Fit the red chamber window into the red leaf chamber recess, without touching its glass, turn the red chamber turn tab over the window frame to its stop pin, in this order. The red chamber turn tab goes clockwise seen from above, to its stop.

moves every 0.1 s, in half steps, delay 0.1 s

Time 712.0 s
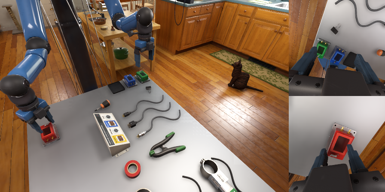C542 R392640348500600500469500405050e371582425 L503607431500600500430500428094e465572497

R494510513500474500500
R495510507500486500500
R495506502
R497504501
hold
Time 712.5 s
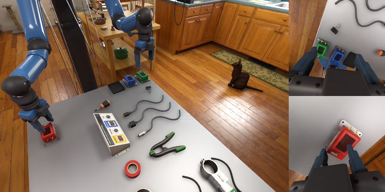C542 R391642350500600500483500402050e370584427 L503607431500600500430500428094e465572497

R500500500
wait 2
R501500492
R503500484
R504500482
R504498482
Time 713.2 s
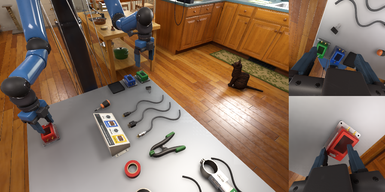C542 R392643347500600501482501402050e371582424 L503607431500600500430500428094e465572497

R500498480
R495498481
R493500486
R494500489
R495498491
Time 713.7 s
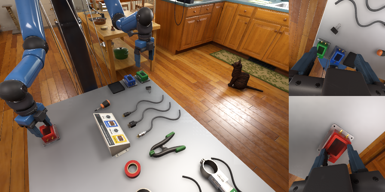C542 R391643343500600500482500402050e371579420 L503607431500600500430500428094e465572497

R496498494
hold
hold
hold
R499480506498498499540
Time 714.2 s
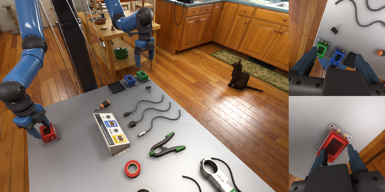C542 R391643342500600501482501402050e371578419 L503607431500600500430500428094e465572497

R501458513498500499540
R499436522500500500540
R498420525500498500540
R495424526500498500538
R496438524
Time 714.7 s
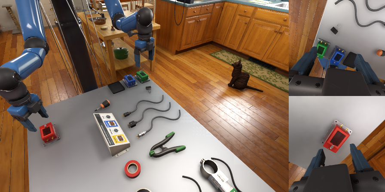C542 R390627347501600499483499401078e370582424 L503607431500600500430500428094e465572497

R496458518
R497474512
R498488505
hold
hold
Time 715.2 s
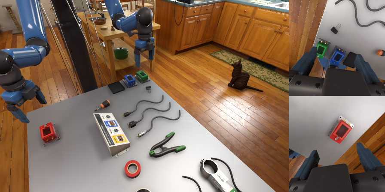C542 R389619350501600499483500401094e370582425 L503607431500600500430500428094e465572497

R499498502
hold
hold
hold
R500500500
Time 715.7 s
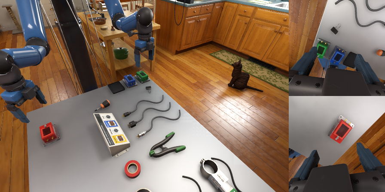C542 R389619350501600500483500401094e370582425 L503607431500600500430500428094e465572497

hold
hold
hold
hold
hold
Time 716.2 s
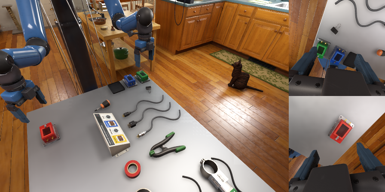C542 R389619350501600500483500401094e370582425 L503607431500600500430500428094e465572497

done
